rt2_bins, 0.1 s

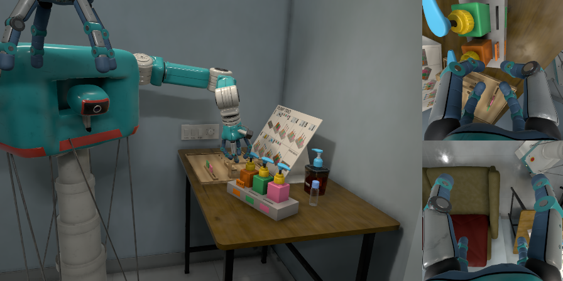R 513 -319 1216, 0 0 -100, 0 100 0, 126, tips 0 -73 123, 72 0 123, 0 72 123, -72 0 123. L 457 320 910, 10 26 -96, 34 -92 -22, 36, tips 0 24 123, 24 0 123, 0 -25 123, -24 0 123. Base. Camera 895 -562 1222, -51 82 -26, 84 53 3

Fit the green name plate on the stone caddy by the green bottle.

0 128 128 128 128 128 128 0 128 128 128 128 128 128 128 128 128 128 128 128 118 135 137 125 130 124 183 128 128 128 128 128 128 128 128 128 128 128 128 128 128 128
